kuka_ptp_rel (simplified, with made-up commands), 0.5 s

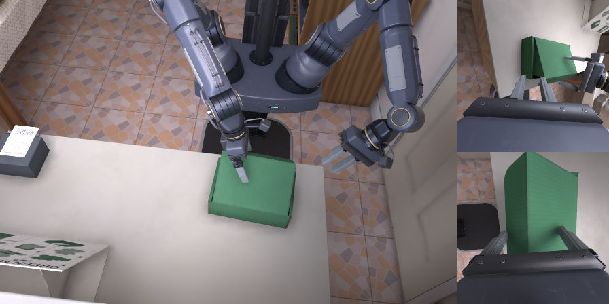R joints -10 37 12 99 -15 39 -62, 488 -19 884, 12 34 -93, 99 0 13, 110. L joints -14 28 -34 90 35 66 -36, 511 206 959, 14 -57 -81, -10 -82 56, 30. Torso joints 449. Base. Camera 1084 -56 1790, -57 -2 -82, -11 99 5

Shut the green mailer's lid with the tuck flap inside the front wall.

R: PTP_REL {A1 -0.07, A2 -3.14, A3 2.06, A4 2.49, A5 3.69, A6 6.02, A7 1.71}
R: GRIP(110.0)
L: PTP_REL {A1 0.03, A2 0.05, A3 0.01, A4 0.00, A5 0.03, A6 -0.03, A7 -0.04}
SET_base({forward -0.3, left 0.2, turn_left -0.01})
